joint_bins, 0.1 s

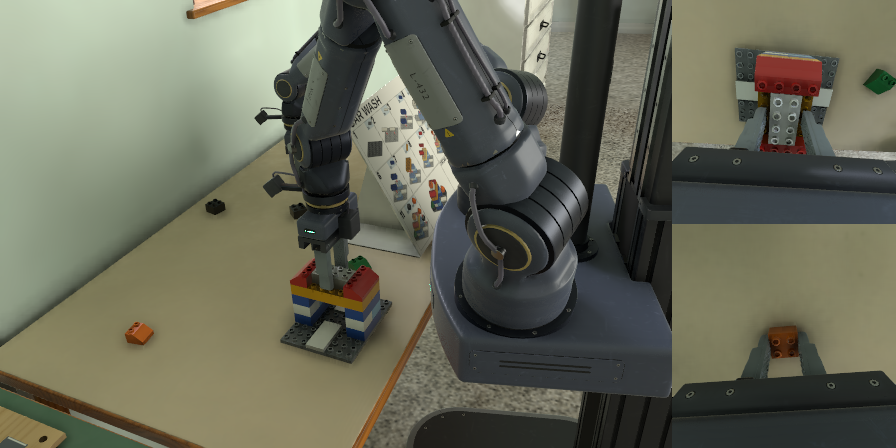R joints 28 51 -3 71 -19 50 -24, 517 -469 19, 0 1 -100, 8 -100 -1, 31. L joints -29 33 -2 125 -30 35 36, 329 72 101, -1 0 -100, -29 -96 0, 41. Torso joints 474. Base. Camera 141 847 639, 20 -85 -49, -98 -18 -7

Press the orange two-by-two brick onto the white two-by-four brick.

128 127 128 128 128 129 128 0 128 127 128 128 128 129 127 96 128 128 128 128
